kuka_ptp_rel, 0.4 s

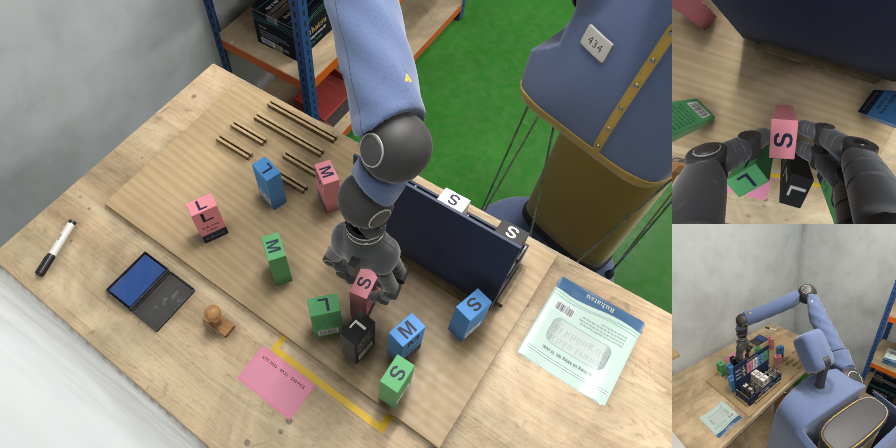R joints 124 14 -123 100 -61 28 56, 761 7 1026, 0 0 -100, -46 89 -1, 31, tips 0 -28 177, 15 26 178, -15 25 179. Torso joints 647. Base. Camera 1016 328 1916, -28 -43 -86, -80 60 -5

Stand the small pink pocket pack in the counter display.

PTP_REL {A1 0.75, A2 0.06, A3 0.30, A4 -0.12, A5 -0.41, A6 0.90, A7 -1.18}
GRIP(14.8)
SET_thumb({thumb_x 0.0, thumb_y 8.7, thumb_z -2.3})
SET_index({index_x 0.0, index_y -4.9, index_z -1.8})
SET_middle({middle_x 0.0, middle_y -6.7, middle_z -1.4})
